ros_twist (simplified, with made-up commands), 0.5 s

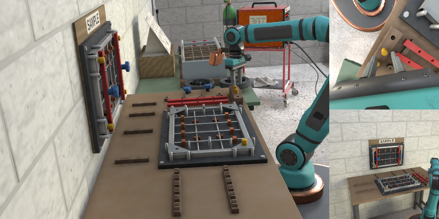R 311 -154 95, 1 1 -100, 64 77 1, 38. Camera 380 1728 663, 14 -93 -34, -99 -12 -8

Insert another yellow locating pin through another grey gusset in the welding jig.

twist: {linear: {x: 0.002, y: 0.002, z: -0.002}, angular: {x: 0.00, y: 0.00, z: 0.00}}
gripper: {position: 0.038}
